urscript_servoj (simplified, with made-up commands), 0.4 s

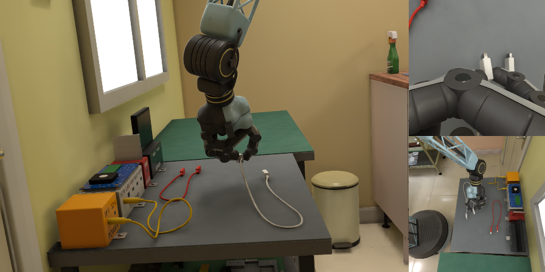R joints 9 65 8 87 132 -54 42, 720 -171 873, -24 -47 -85, -97 20 17, 4, tips 0 1 163, 30 -49 55, 0 28 178, -30 -50 53. Torso joints 679. Camera 1006 782 1126, -22 -96 -20, -97 24 -10
servoj([0.1489, 1.1388, 0.1379, 1.5108, 2.3120, -0.9397, 0.7330])
rq_move(249)
set_thumb([0.000, 0.001, 0.163])
set_index([0.030, -0.049, 0.055])
set_middle([0.000, 0.028, 0.178])
set_ring([-0.030, -0.050, 0.053])
set_torso([0.679])

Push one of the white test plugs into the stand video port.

servoj([0.2359, 1.0459, 0.1709, 1.6571, 2.2261, -0.6004, 0.6836])
rq_move(255)
set_thumb([0.000, 0.010, 0.157])
set_index([0.030, -0.009, 0.027])
set_middle([0.000, 0.011, 0.173])
set_ring([-0.030, -0.008, 0.024])
